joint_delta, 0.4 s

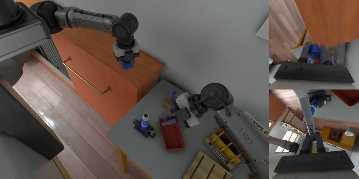R joints 83 43 -87 108 -50 77 -122, 406 -101 168, -54 50 -68, -15 -85 -51, 15. L joints 89 43 -84 111 90 -94 133, 486 176 175, 1 0 -100, 91 -42 1, 29. Torso joints 347. Base. Camera 148 -204 650, 44 43 -79, 72 -70 2

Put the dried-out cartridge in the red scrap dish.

R539493472536339553355493 L500500500500500500500492 B500500500
